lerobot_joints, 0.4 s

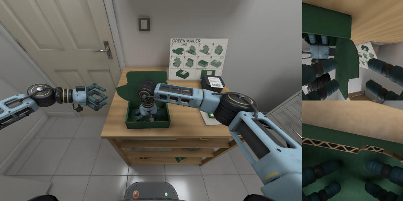R joints 78 13 -88 87 -101 89 150, 450 15 4, 0 -1 -100, -24 97 -1, 34, tips 19 -25 110, 19 25 110, -19 25 110, -19 -25 110. L joints 63 85 -71 111 -34 41 19, 490 218 146, 39 -83 -41, 90 43 -2, 40, tips 19 28 112, 19 -28 112, -19 -28 112, -19 28 112. Torso joints 663. Base. Head 0 47. Camera 133 2 502, 68 0 -73, 0 -100 0
{"right_j1.pos": 78.3, "right_j2.pos": 12.9, "right_j3.pos": -87.8, "right_j4.pos": 87.1, "right_j5.pos": -101.5, "right_j6.pos": 89.4, "right_j7.pos": 150.3, "right_grip.pos": 30, "right_thumb_x.pos": 18.5, "right_thumb_y.pos": -25.1, "right_thumb_z.pos": 109.9, "right_index_x.pos": 18.6, "right_index_y.pos": 24.8, "right_index_z.pos": 109.6, "right_middle_x.pos": -18.6, "right_middle_y.pos": 25.4, "right_middle_z.pos": 110.0, "right_ring_x.pos": -18.6, "right_ring_y.pos": -25.3, "right_ring_z.pos": 109.5, "left_j1.pos": 63.0, "left_j2.pos": 85.2, "left_j3.pos": -71.4, "left_j4.pos": 111.4, "left_j5.pos": -34.3, "left_j6.pos": 40.7, "left_j7.pos": 19.4, "left_grip.pos": 35, "left_thumb_x.pos": 18.5, "left_thumb_y.pos": 27.8, "left_thumb_z.pos": 112.4, "left_index_x.pos": 18.6, "left_index_y.pos": -27.9, "left_index_z.pos": 112.2, "left_middle_x.pos": -18.6, "left_middle_y.pos": -27.8, "left_middle_z.pos": 112.2, "left_ring_x.pos": -18.6, "left_ring_y.pos": 27.6, "left_ring_z.pos": 112.2, "t1.pos": 662.5, "forward.pos": 0.0, "left.pos": 0.0, "turn_left.pos": 0.0, "pan.pos": -0.1, "tilt.pos": 47.0}

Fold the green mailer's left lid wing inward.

{"right_j1.pos": 77.1, "right_j2.pos": 12.7, "right_j3.pos": -88.7, "right_j4.pos": 86.3, "right_j5.pos": -102.6, "right_j6.pos": 88.0, "right_j7.pos": 149.9, "right_grip.pos": 30, "right_thumb_x.pos": 18.5, "right_thumb_y.pos": -25.1, "right_thumb_z.pos": 110.0, "right_index_x.pos": 18.6, "right_index_y.pos": 24.9, "right_index_z.pos": 109.5, "right_middle_x.pos": -18.6, "right_middle_y.pos": 25.8, "right_middle_z.pos": 110.1, "right_ring_x.pos": -18.6, "right_ring_y.pos": -25.7, "right_ring_z.pos": 109.4, "left_j1.pos": 61.4, "left_j2.pos": 69.6, "left_j3.pos": -69.8, "left_j4.pos": 91.6, "left_j5.pos": -23.0, "left_j6.pos": 47.4, "left_j7.pos": 4.3, "left_grip.pos": 35, "left_thumb_x.pos": 18.5, "left_thumb_y.pos": 28.6, "left_thumb_z.pos": 112.5, "left_index_x.pos": 18.6, "left_index_y.pos": -28.4, "left_index_z.pos": 112.8, "left_middle_x.pos": -18.6, "left_middle_y.pos": -27.9, "left_middle_z.pos": 112.4, "left_ring_x.pos": -18.6, "left_ring_y.pos": 28.3, "left_ring_z.pos": 112.0, "t1.pos": 662.5, "forward.pos": 0.0, "left.pos": 0.0, "turn_left.pos": 0.0, "pan.pos": 0.0, "tilt.pos": 47.0}
